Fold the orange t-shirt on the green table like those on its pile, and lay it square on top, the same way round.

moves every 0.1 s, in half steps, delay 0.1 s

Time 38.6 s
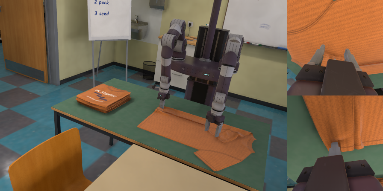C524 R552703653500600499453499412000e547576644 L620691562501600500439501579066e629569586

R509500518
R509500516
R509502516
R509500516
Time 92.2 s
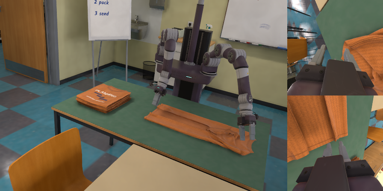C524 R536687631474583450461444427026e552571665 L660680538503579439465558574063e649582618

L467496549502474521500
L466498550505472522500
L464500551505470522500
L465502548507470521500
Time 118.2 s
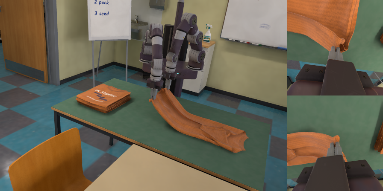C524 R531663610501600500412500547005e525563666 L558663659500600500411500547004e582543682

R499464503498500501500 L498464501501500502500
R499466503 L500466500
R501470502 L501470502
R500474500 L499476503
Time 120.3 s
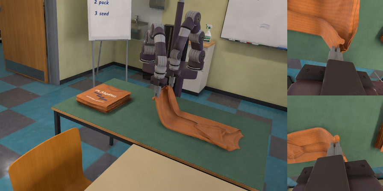C524 R536659607500600500411500546005e528564665 L564659656500600500411500546004e586541682

hold
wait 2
L500498500
L498498501
hold
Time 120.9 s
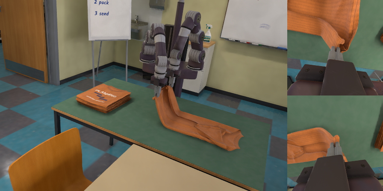C524 R536659607500600500411500546005e528564665 L564659656500600500411500546004e586541682

hold
hold
hold
hold
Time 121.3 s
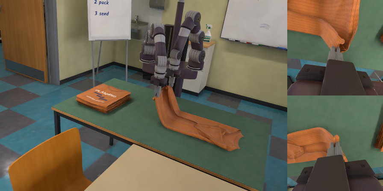C524 R536659607500600500411500546005e528564665 L563659656500600500411500546004e586541682

hold
B500501500
B502506500
B504514500
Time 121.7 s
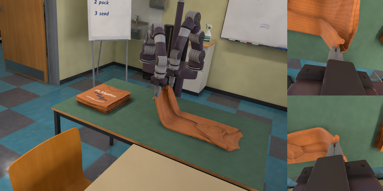C524 R536659607500600500411500546005e528564665 L564659656500600500411500546004e586541682

B507523500
B509533500
B512541500
B514548500
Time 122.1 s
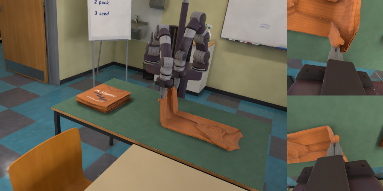C524 R546659601500600500411500546005e537565660 L574659650500600500411500546004e595541677

B516554500
B517559501
B518562501
B519564500
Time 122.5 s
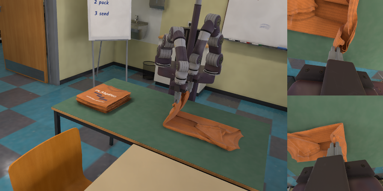C524 R572659588500600500411500546005e565564646 L600659636500600500411500546004e623541662

B519565500
B518564500
B517562500
L499498503 B517558500
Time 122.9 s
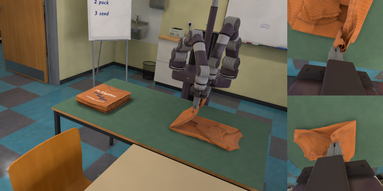C524 R599659574499600500411499546005e591564632 L627659623500600500411500546004e649541649

B515552500
B513546501
B511538501
B509530500
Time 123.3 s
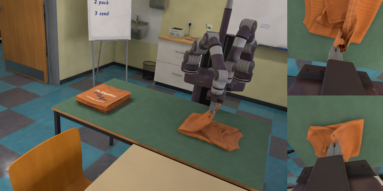C524 R619659564499600500411499546005e610564622 L646659613500600500411500546004e668541639

B506521500
B503512500
hold
hold
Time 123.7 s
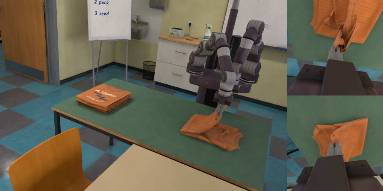C524 R624659561499600500411499546005e616564620 L652659610500600500411500546004e674541636

hold
hold
hold
hold
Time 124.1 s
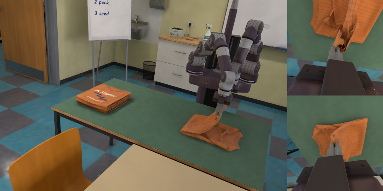C524 R623659561500600500411500546005e616564620 L651659610500600500411500546004e674541636

hold
hold
hold
R505506497498500501500 L506508499502500504500
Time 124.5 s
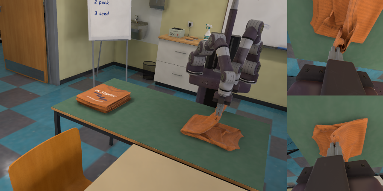C524 R623659561500600500411500546005e616564620 L651659610500600500411500546004e674541636

R512516493497500504500 L512518493504500507500
R517524489497500506500 L518524491505500509500
R518528488497500506500 L519528490506500511500
R520532487497498506500 L522532490505500513500
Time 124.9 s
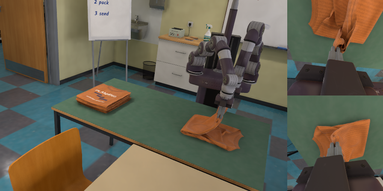C524 R627664559496600499411497546005e619569617 L654664608493600504412492546004e675544630

R522534486495498507500 L524536489506500515500
R522538486493500508500 L525538487508502514500
R523540488493500508500 L523540488509502516500
R520542487493498508500 L523542488508500519500
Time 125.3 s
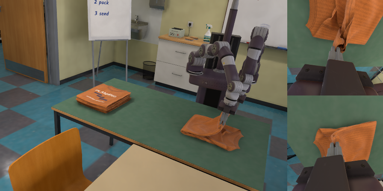C524 R631672556491599496411494546005e623574615 L659672605484598509413481546004e678549622

R520544487492498511500 L521544489508500519500
R518544488492500511500 L519544490508500519500
R518542491492500511500 L519542492508500519500
R514540492493498508500 L515540494508500519500
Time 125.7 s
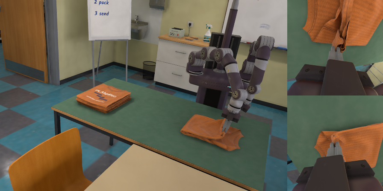C524 R636683552482598490412488546005e630586612 L664683602468593517417464543004e686562610

R511538494493498508500 L513540495509500516500
R508534494493500508500 L511536494508502514500
R507532496495500507500 L508532498506500515500
R506528499495498507500 L506528499505500513500
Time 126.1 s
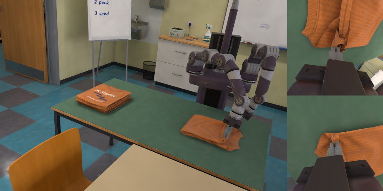C524 R638690551477596487412485546005e632592611 L666691601458588523422452541004e691571603

R504524500495498507500 L504526500506500511500
R502520499497500506500 L503520501505500509500
R500516500497500504500 L501516502504500507500
hold
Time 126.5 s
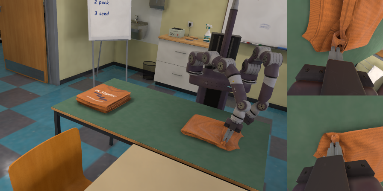C524 R639696550472595484413482546005e635599611 L667697601450583527427444539004e696581598

hold
L498498501
hold
hold
hold
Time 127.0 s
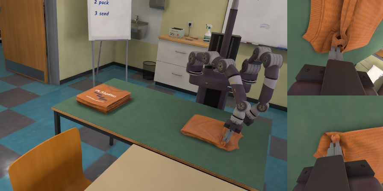C524 R639696550472595484413482546005e636599611 L667697600450583527427444538004e697581598

R497500504
hold
R496498502
hold
hold
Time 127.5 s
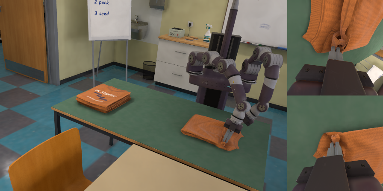C524 R639696550472595484413482546004e635599611 L667697600450583527427444538004e697581598

hold
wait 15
R503498501500500500519 L501498502500500500520
R504498500 L504498500
R504498498 L504498500
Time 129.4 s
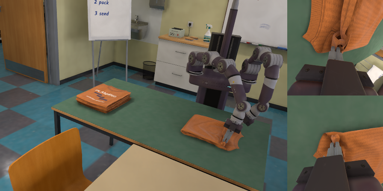C524 R639696550472595484413482546010e636599611 L667697600450583527427444538007e697581598

R504498498 L504496498
R504498500 L504496498
R506498499 L504498500
R513500495496500493500 L512500496496500493500
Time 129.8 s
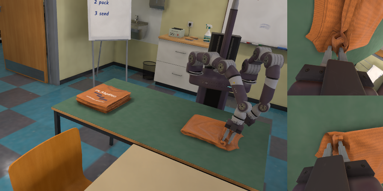C524 R640696549472595484413482546023e636601611 L668697599450582527427443538024e698581598

R519502492492500486500 L519502492491500484500
R520502491491500482500 L520502491490500481500
R521502489490500481500 L521500489489500479500
R521498489490500481500 L521498489488500477500
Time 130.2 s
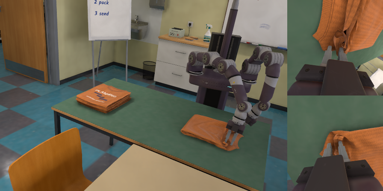C524 R645697547482596479412493547023e635599611 L673698597459589522421454541024e696578600

R522494490489500479500 L522494490487500475500
R521490493488500477500 L520490491486500474500
R519486492488500477500 L518486491487500475500
R517480493492500486500 L515482494491500482500
